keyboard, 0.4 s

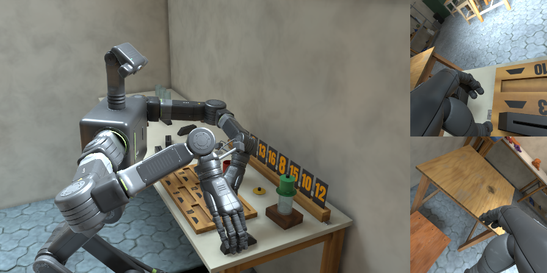R 52 560 719, 1 100 1, 50 0 -86, 96, tips 15 -12 123, 21 106 124, 4 106 125, -13 107 122, -28 104 102. L 72 752 1141, -1 100 -1, 54 1 84, 49, tips 15 -15 124, 24 -78 125, 6 -79 126, -10 -40 66, -21 -39 59. Base. Camera 850, 0 40 92, 100 1 0

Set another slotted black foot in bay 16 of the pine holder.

L> d10 s34 q16
